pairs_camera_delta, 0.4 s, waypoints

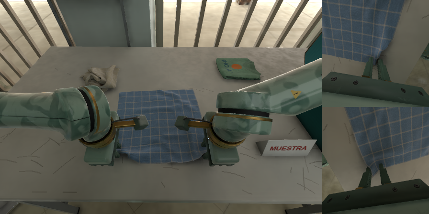R 126 118 413, 0 53 85, -1 -85 53, 22. L -123 119 411, 0 53 85, -1 85 -53, 14. Base. Head 0 50. Camera 416, 0 -64 -77

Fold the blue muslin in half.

R: position x=+0 y=+5 z=-8 rotation rx=-2.1 ry=+0.0 rz=+0.0 grip=+1 | L: position x=-1 y=+6 z=-9 rotation rx=-2.4 ry=+0.0 rz=+0.0 grip=+9 | base forward=+0 left=+0 turn_left=-0.1 | head pan=+0.0 tilt=-0.2
